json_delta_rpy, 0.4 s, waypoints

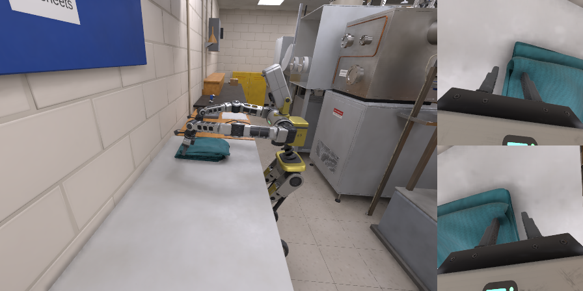R 668 -148 918, 30 13 -95, -4 -99 -14, 48. L 678 132 918, 29 -15 -95, -4 -99 14, 48. Base. Camera 414 1322 1501, 3 -91 -41, -100 -5 4

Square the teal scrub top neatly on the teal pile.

{"right": {"position": {"x": 1.1, "y": 0.7, "z": -6.7}, "grip": 0.37}, "left": {"position": {"x": 0.2, "y": -0.6, "z": -6.6}, "rotation": {"roll": 0.0, "pitch": -0.1, "yaw": 0.1}, "grip": 0.37}, "base": {"forward": -0.1, "left": -0.1, "turn_left": 0.0}}
